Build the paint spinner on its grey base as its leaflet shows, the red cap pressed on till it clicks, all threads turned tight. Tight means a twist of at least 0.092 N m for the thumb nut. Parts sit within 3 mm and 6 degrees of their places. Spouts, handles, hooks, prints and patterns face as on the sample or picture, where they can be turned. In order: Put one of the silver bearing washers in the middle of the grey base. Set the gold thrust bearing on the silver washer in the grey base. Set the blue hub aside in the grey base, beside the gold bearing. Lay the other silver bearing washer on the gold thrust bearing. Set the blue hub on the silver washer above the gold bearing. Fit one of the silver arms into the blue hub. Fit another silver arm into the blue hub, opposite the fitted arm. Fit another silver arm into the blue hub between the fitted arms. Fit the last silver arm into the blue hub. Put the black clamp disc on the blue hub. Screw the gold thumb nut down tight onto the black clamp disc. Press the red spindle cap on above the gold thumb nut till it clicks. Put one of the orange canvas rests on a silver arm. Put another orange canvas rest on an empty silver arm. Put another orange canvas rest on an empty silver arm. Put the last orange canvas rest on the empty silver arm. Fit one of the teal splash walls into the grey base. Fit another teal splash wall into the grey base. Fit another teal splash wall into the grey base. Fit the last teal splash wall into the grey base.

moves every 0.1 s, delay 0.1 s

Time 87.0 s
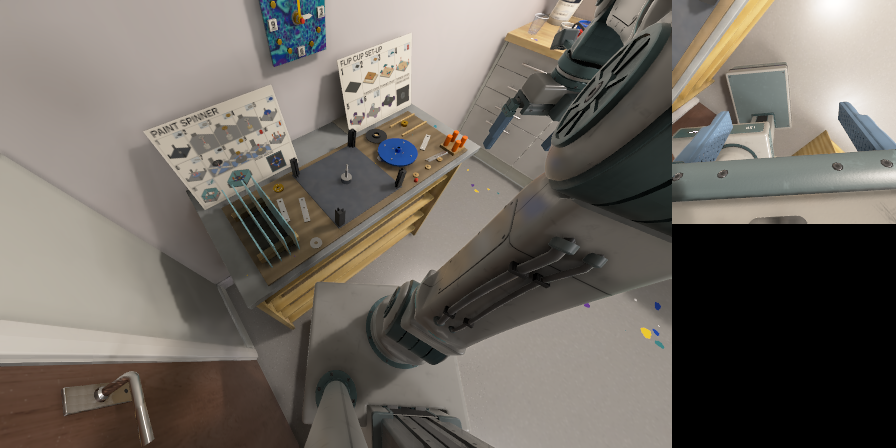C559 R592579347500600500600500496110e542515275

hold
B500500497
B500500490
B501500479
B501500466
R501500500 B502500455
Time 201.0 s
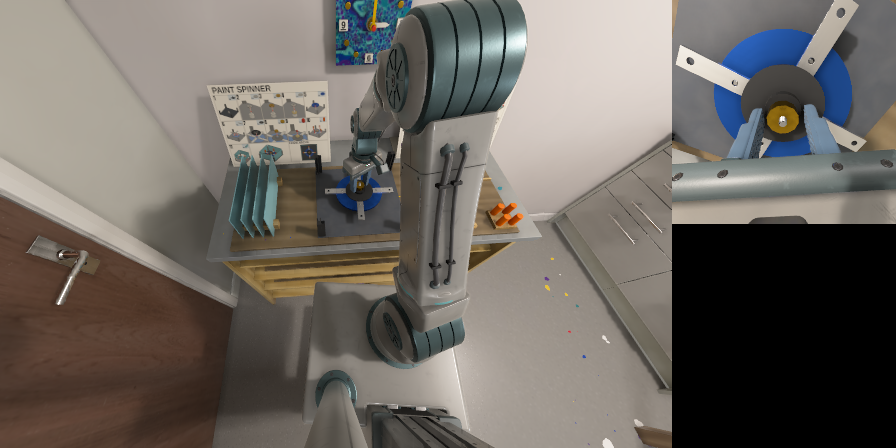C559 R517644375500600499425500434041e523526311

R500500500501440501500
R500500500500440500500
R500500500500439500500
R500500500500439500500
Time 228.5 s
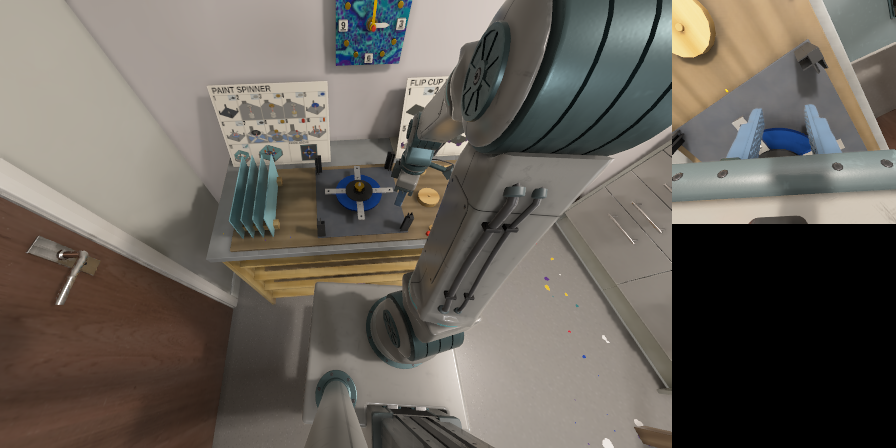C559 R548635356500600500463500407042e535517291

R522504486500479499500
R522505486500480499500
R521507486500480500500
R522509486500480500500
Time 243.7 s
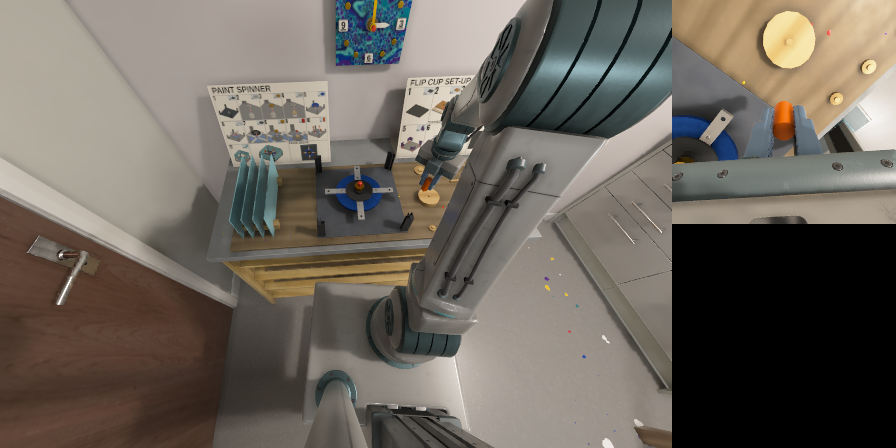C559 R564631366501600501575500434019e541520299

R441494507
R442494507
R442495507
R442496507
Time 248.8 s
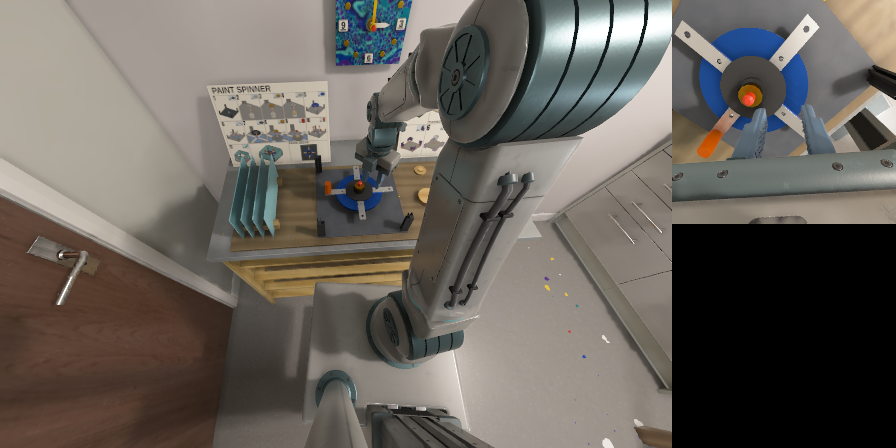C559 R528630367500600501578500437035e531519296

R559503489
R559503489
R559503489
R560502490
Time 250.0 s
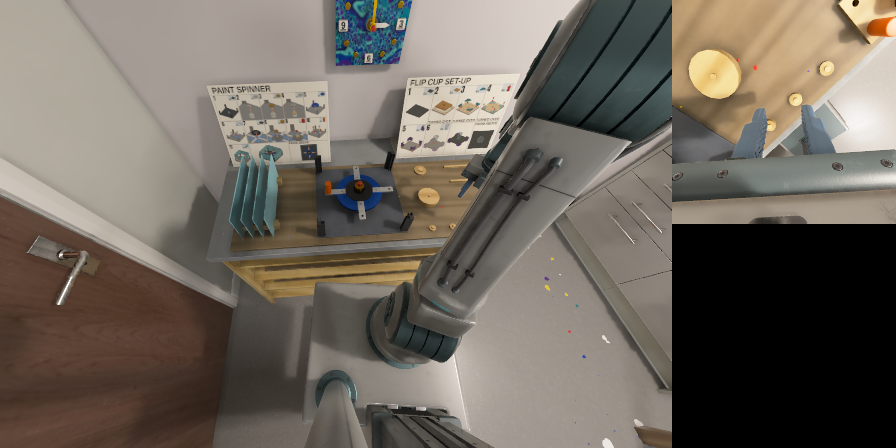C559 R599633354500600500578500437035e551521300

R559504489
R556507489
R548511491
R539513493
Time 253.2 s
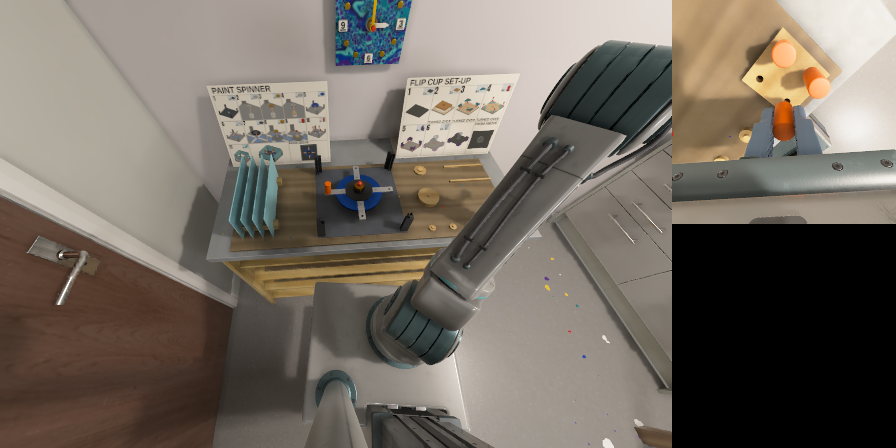C559 R631648349501600500578500437019e573534313

R455476520
R448483524
R445490525
R445495526
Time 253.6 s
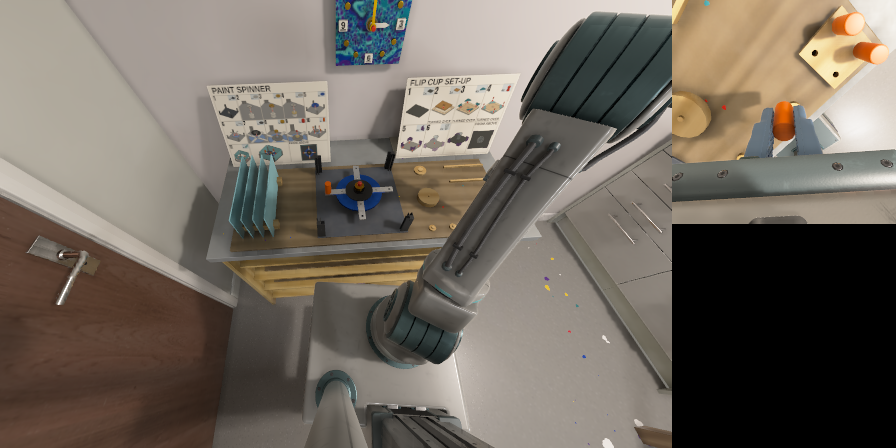C559 R612639357501600500578499437019e561528310

R445498525
R445499526
R444500525
R445500526
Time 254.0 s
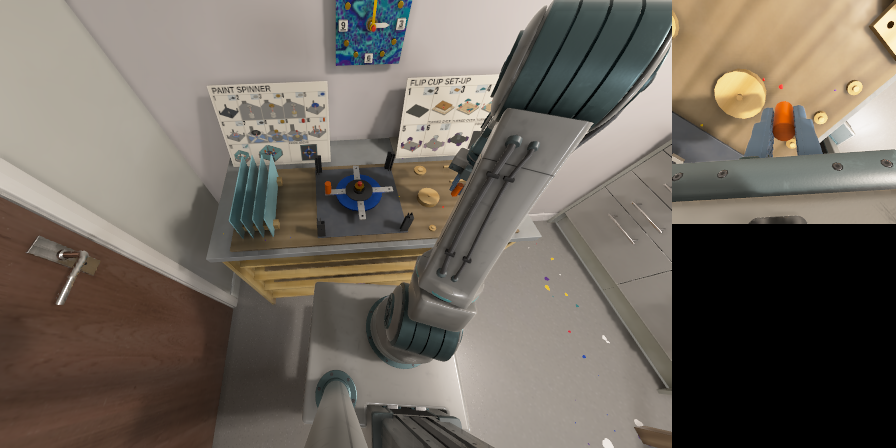C559 R590638367501600500578499437019e551526310

R445499526
R445499526
R445499525
R445499525
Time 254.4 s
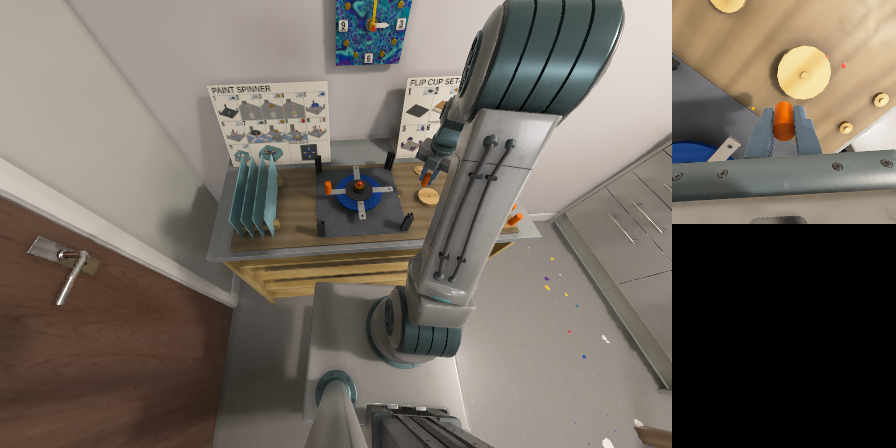C559 R568638378501600500578500437019e543526312

R445499525
R445499526
R444500526
R445500525
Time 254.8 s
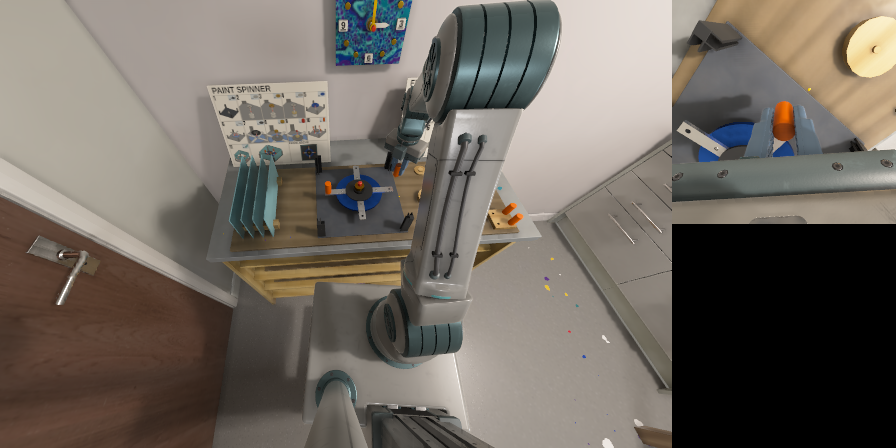C559 R546638388501600500578499437019e535528316

R446500525
R450500523
R456501520
R467501515
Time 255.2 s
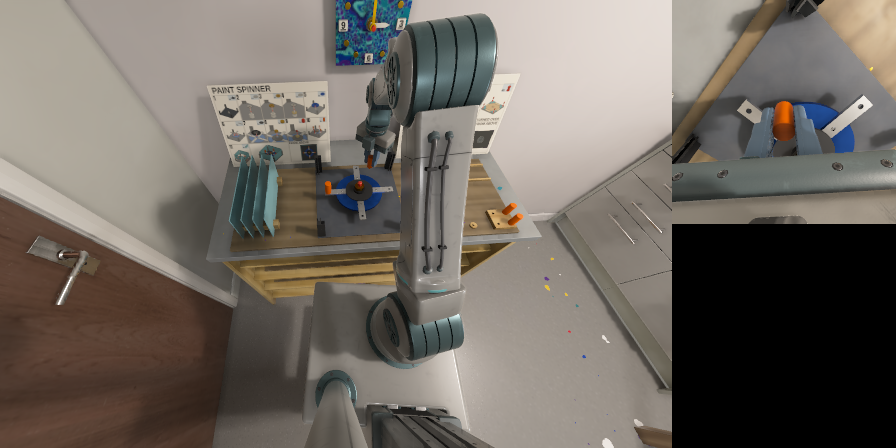C559 R525638397501600500578500437019e526532322

R478501511
R487502507
hold
hold
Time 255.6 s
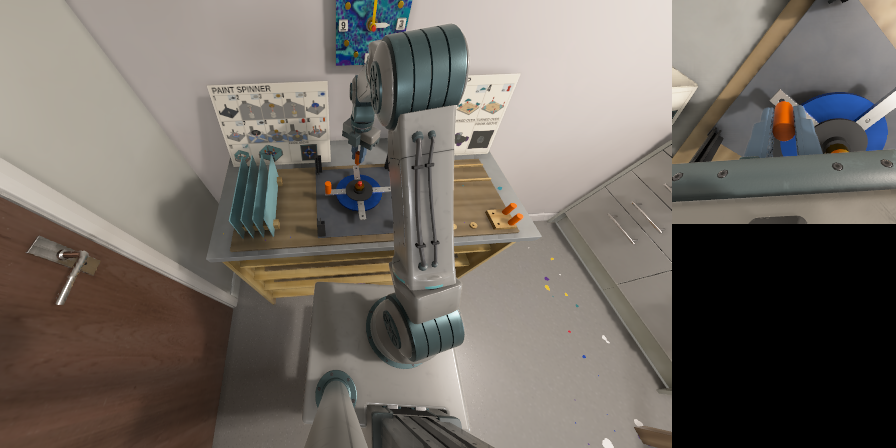C559 R517638402501600500578500437019e521535325

hold
hold
hold
R499506500
R498512500499500501500
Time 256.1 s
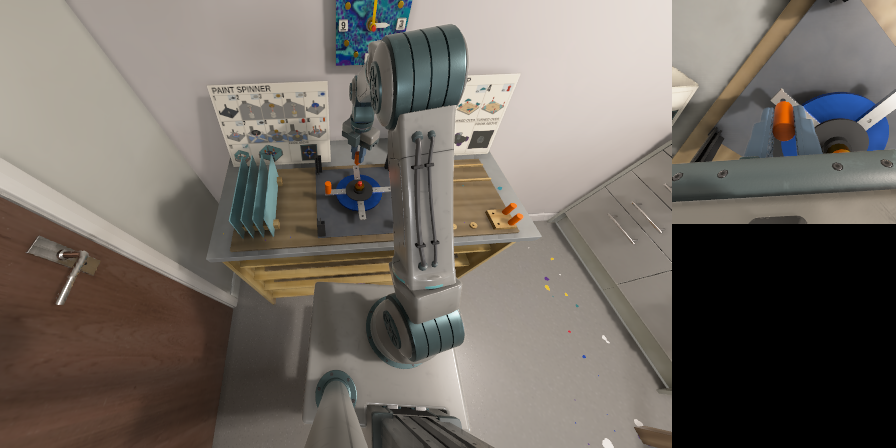C559 R517638402500600501578500437019e521535325

R498516499
R500514500
R501514500
R500514500
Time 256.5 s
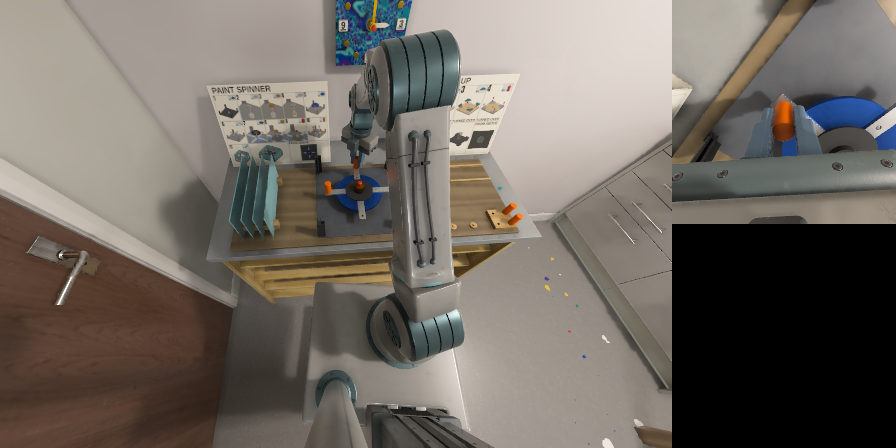C559 R516644402500600500578500437019e521537328

R500510500
R500505500
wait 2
R499500500500499500500
R498495500500497500500
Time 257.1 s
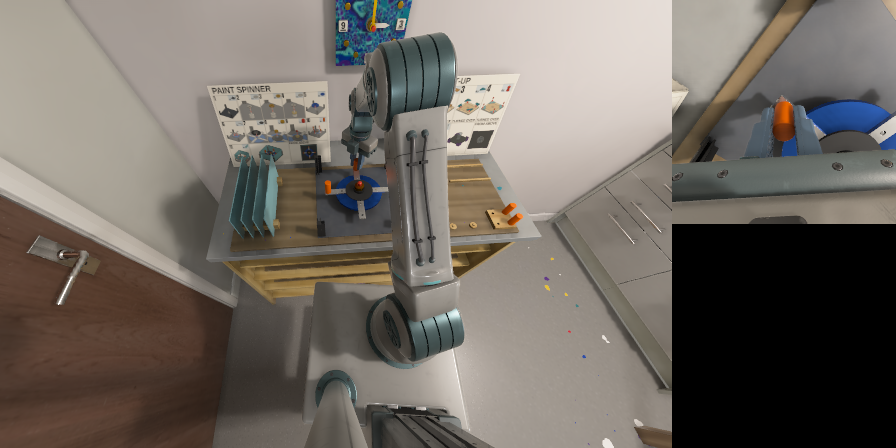C559 R516646402500600500578500437019e521538329

R498495500
R499496500
hold
hold
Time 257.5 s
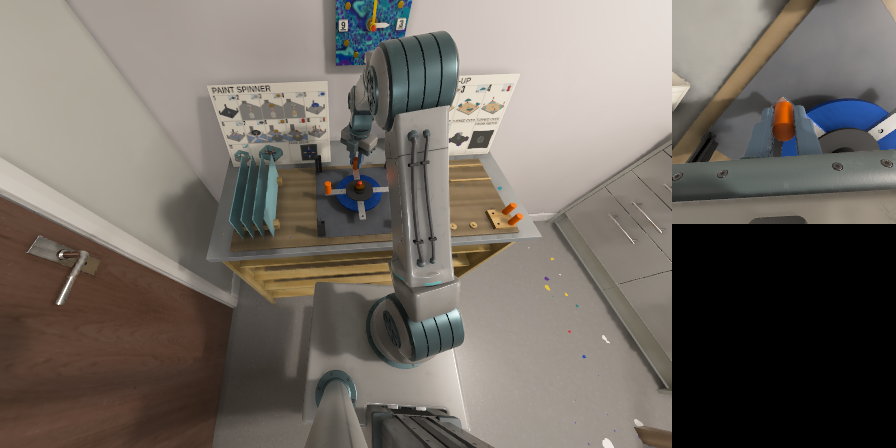C559 R516645401500600499580500439019e521538328

R500499500500500500516
hold
hold
hold
R500496500
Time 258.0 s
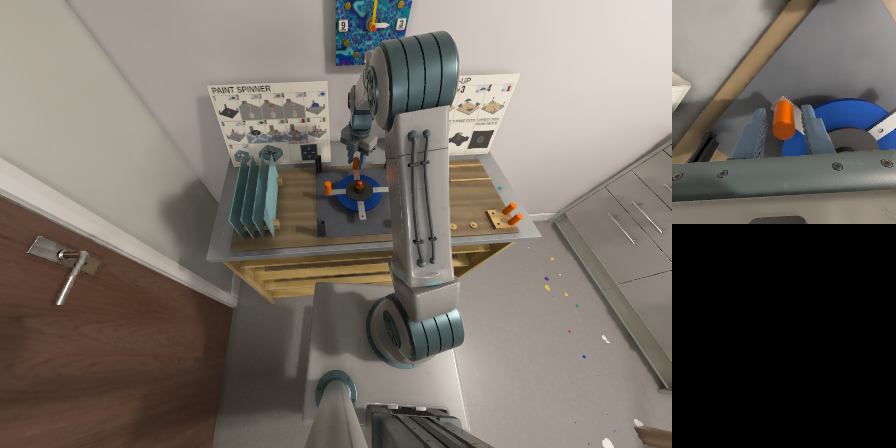C559 R515645401500600499580500439035e521538328

R500488500
R501477500501500499500
R504469499
R514469495
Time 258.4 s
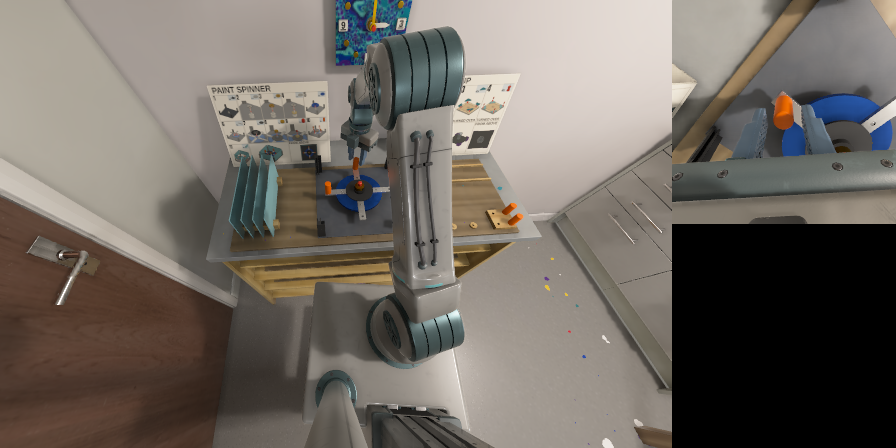C559 R516639401500600500580500439035e521536326

R530475490
R545485485
R552493482
R554499482
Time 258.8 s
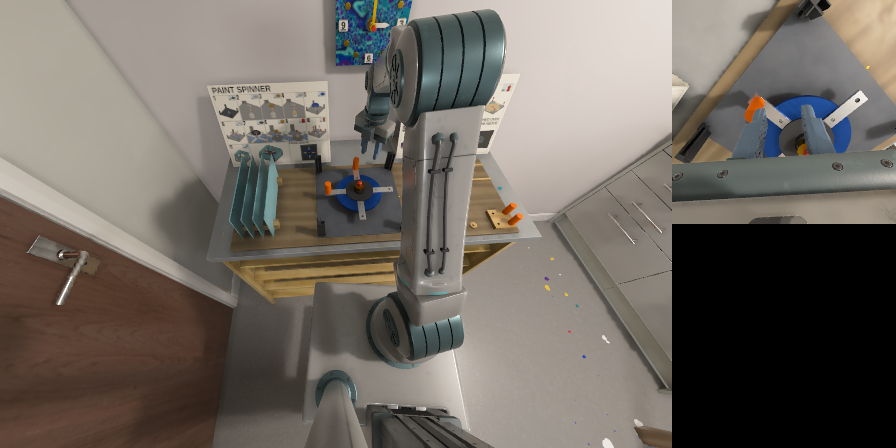C559 R528630397500600500580500439035e526531320

R554502482
R555503482
R555503482
R555502481
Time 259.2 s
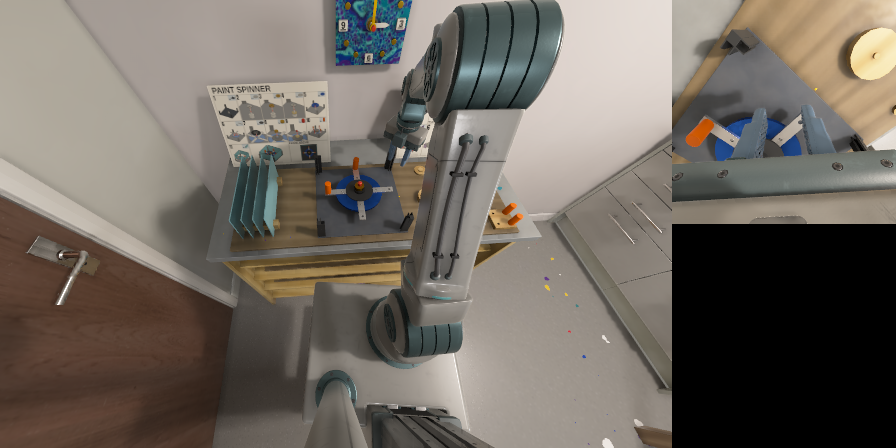C559 R550630390500600500580500439035e534527315

R554503481
R554502482
R554502482
R554502482
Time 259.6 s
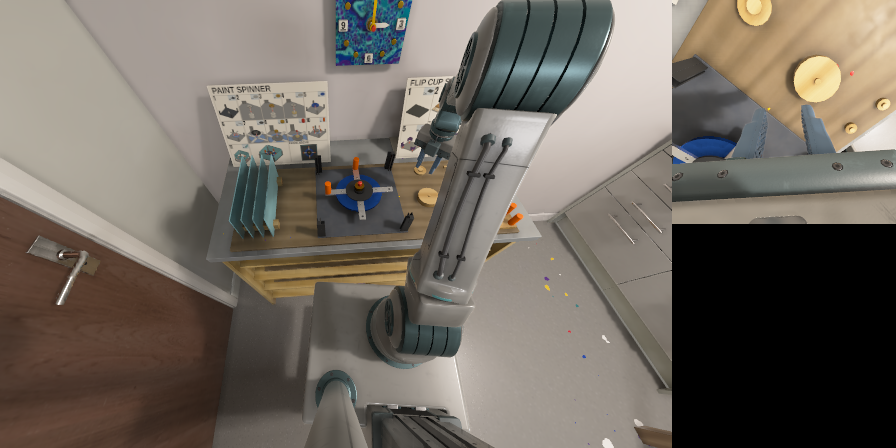C559 R572631383500600500580500439035e542526313

R554503482
R554503482
R554503482
R555503481
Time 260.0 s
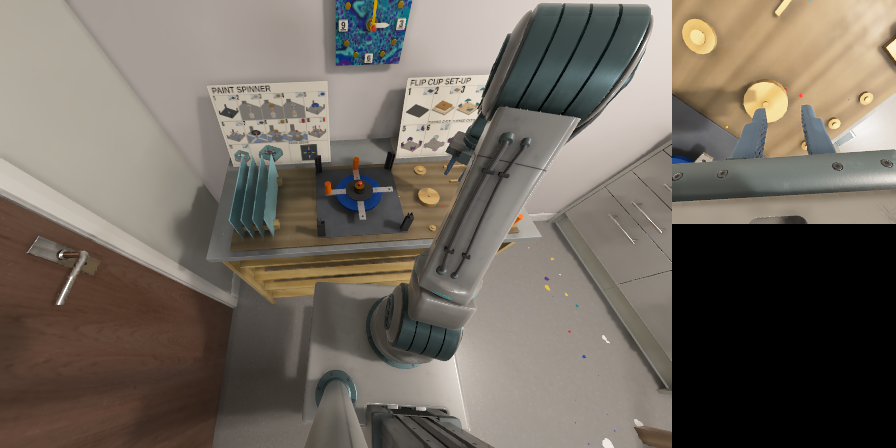C559 R594632375500600500580500439035e550527313

R555502482
R555502482
R554503482
R553504482
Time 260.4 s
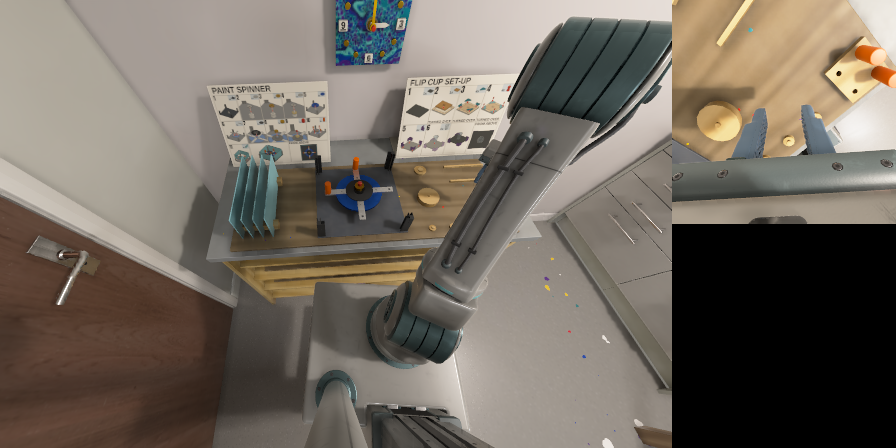C559 R616633368500600500580500439035e560530314

R552506482
R547509484
R539512487
R528513491
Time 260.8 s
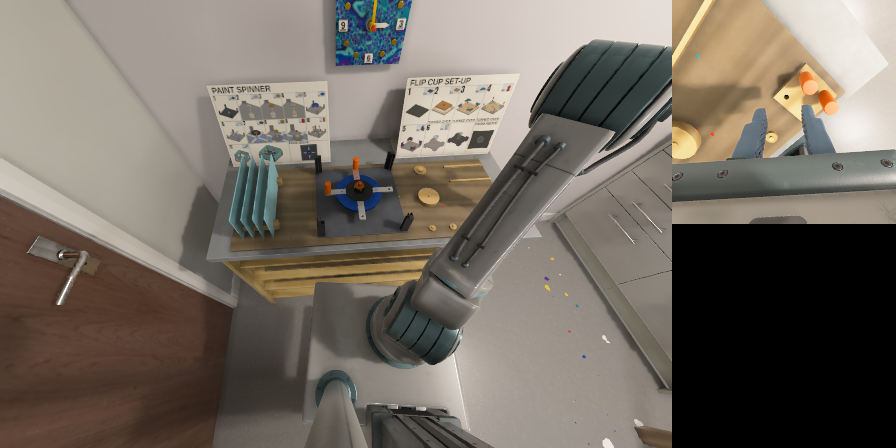C559 R635636361500600500580500439035e571535316

R517512494
R508509497
R503504499
hold
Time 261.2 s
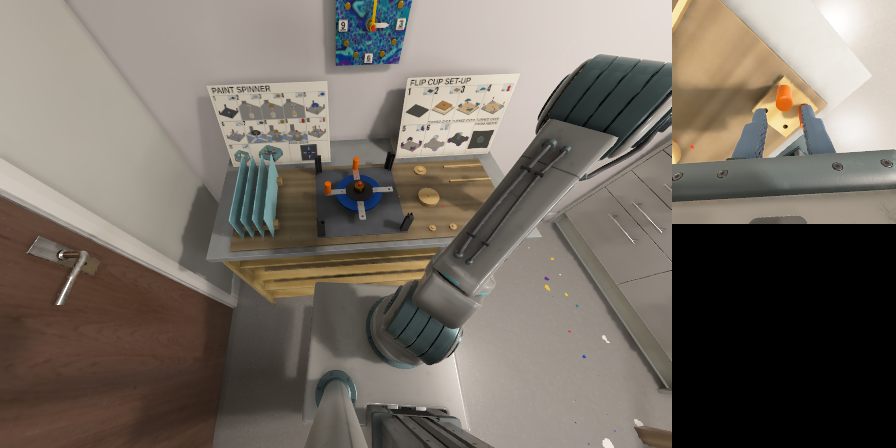C559 R642641359500600500580499439035e577539317

hold
hold
R500509500
R500518500
R500527500
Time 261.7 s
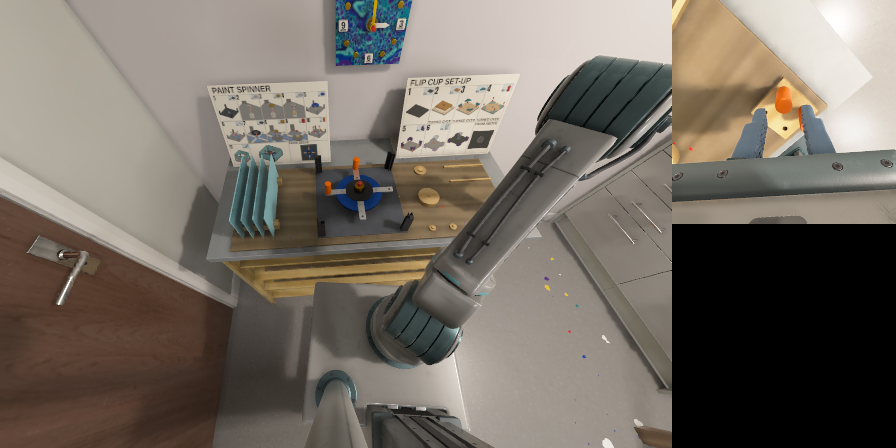C559 R642643359501600500580499439035e578539317

R500528500
R499525500
R500518500
R500509500
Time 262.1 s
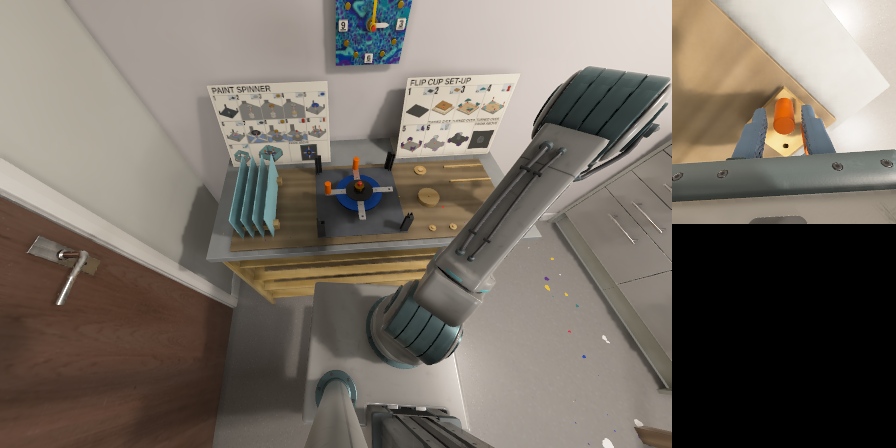C559 R642653359501600500580499439035e580543320

hold
hold
hold
R500500500500500500475
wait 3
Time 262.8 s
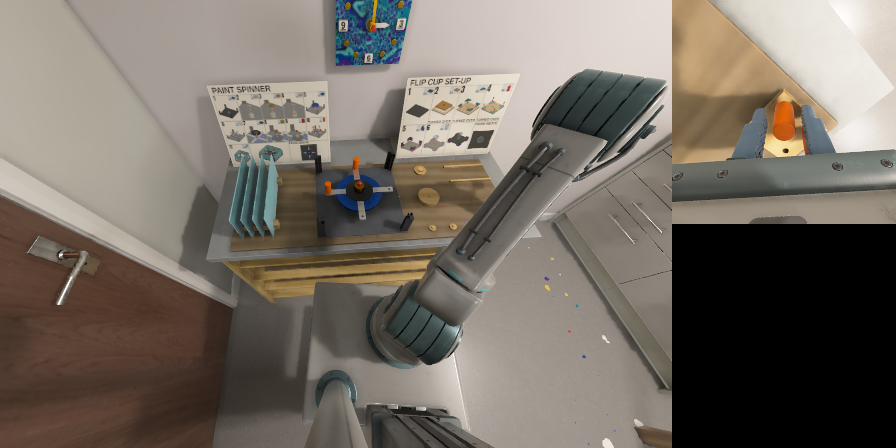C559 R642654359501600500580499439035e581544321

hold
hold
R499495500e496498501
R499486500e493494498
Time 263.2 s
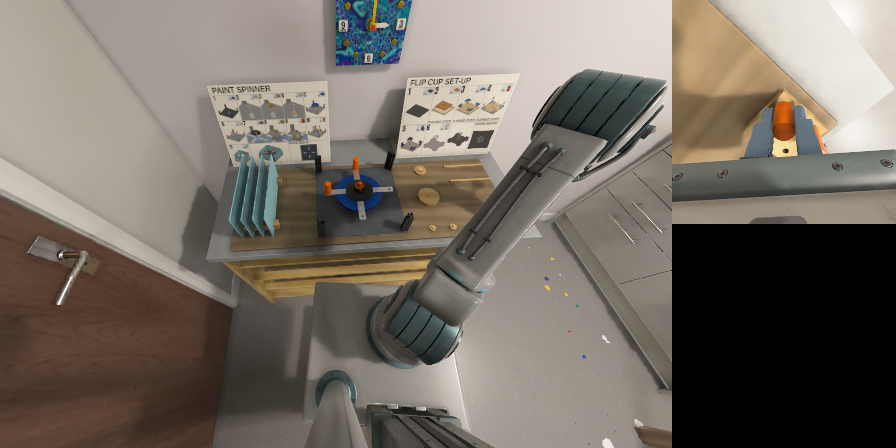C559 R642654359501600500580499439019e581544321

R491477499e487487494
R478471498
R463469497
R453471497
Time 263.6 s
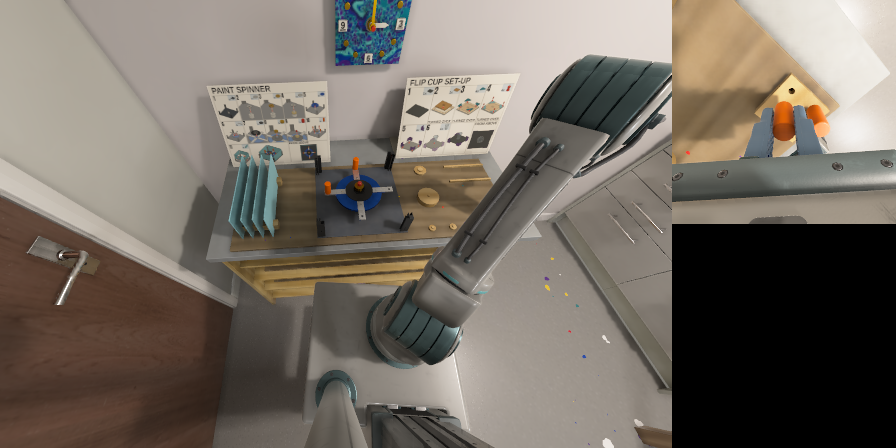C559 R636645359501600500580499439019e576539319

R447477496
R443484495
R441489495
R441493496
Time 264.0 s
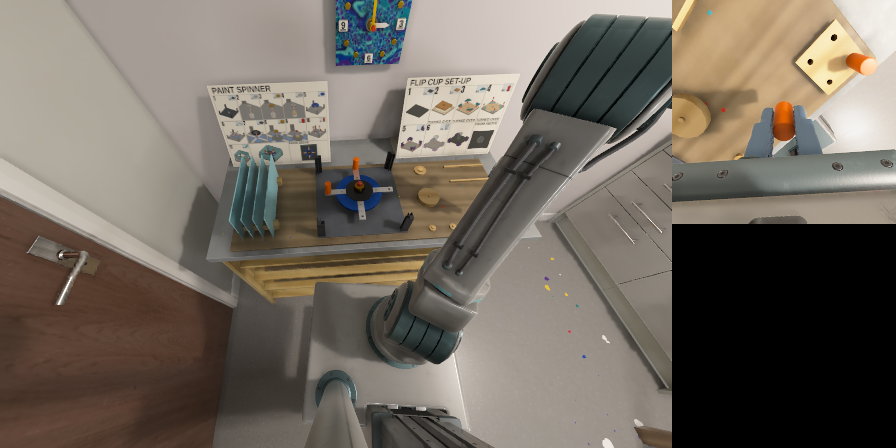C559 R615637357501600500579499439019e562528311

R441494496
R441495496
R440495495
R440495495
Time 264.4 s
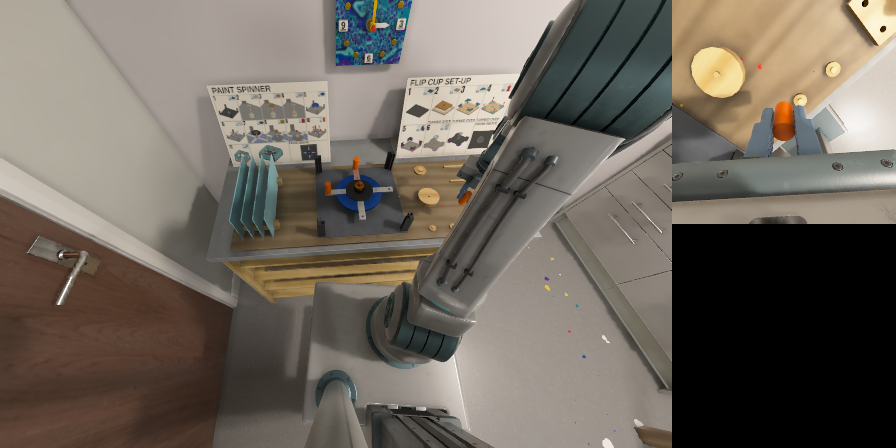C559 R592634355501600500579499439019e550522301

R441495495
R441495496
R441496496
R440497496
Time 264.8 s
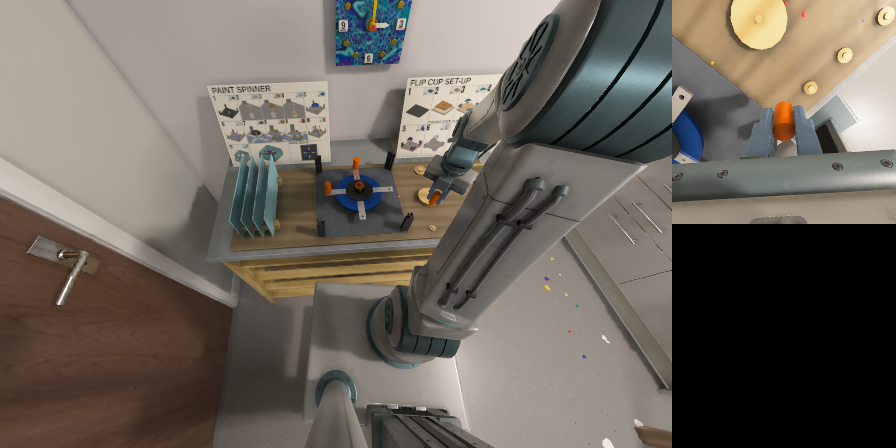C559 R568633353501600500579499439019e542518292

R440499495
R441502495
R442506495
R443510496
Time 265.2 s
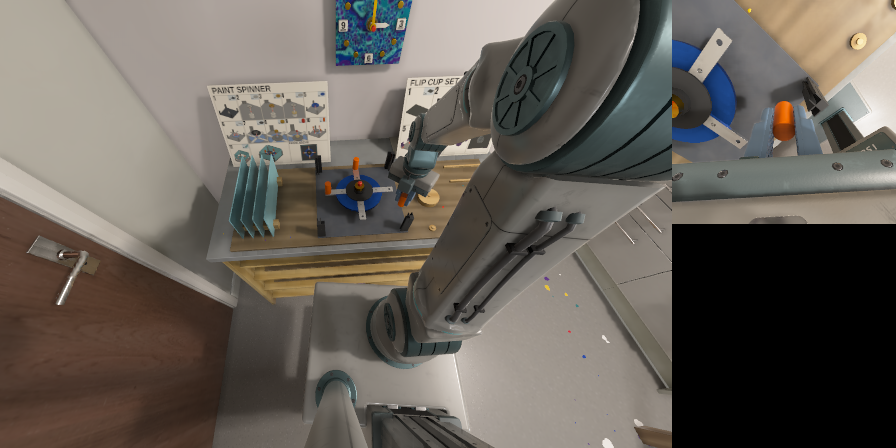C559 R544633352501600500579500439019e537516285

R447511496
R455511497
R465509497
R476507498
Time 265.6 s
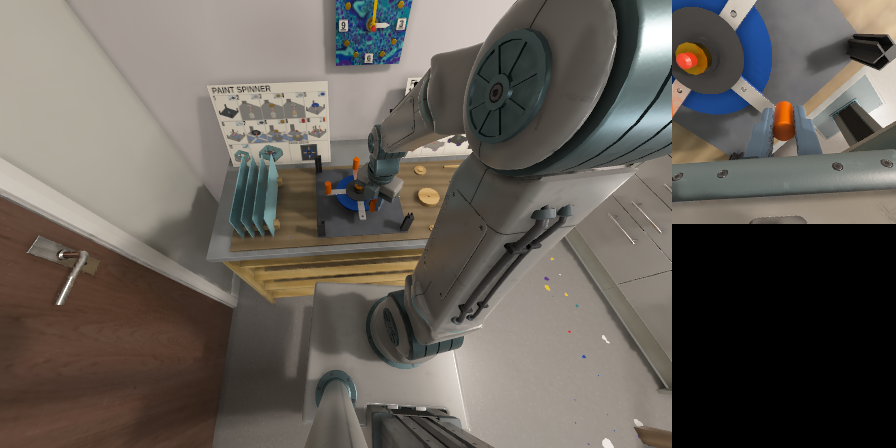C559 R524637350501600500580500439019e533516287

R486504499
hold
R499500500
hold
